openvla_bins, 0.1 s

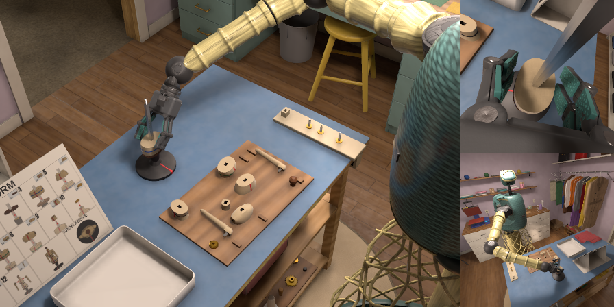R -245 -43 1820, -39 92 6, -85 -38 37, 66. Base. Camera 1400, -2 -69 -72

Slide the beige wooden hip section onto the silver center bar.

128 128 128 128 128 128 164 128 128 128
